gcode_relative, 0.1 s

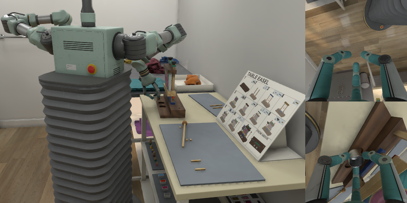R 439 -191 68, 19 -41 -89, 36 -82 45, 34, tips 0 -25 146, 22 12 146, -22 12 146. L 318 350 281, 0 0 -100, -71 -71 0, 29, tips 0 22 147, 19 -11 147, -20 -11 147. Base. Camera -1034 -664 571, 89 30 -33, 32 -95 2

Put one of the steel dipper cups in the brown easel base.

T1 G91 G1 X2.8 Y-5.9 Z-2.9 A-0.5 B0.2 C0.0 S19.2
T2 G91 G1 X0.0 Y0.0 Z0.0 A0.0 B0.0 C0.0 S29.0
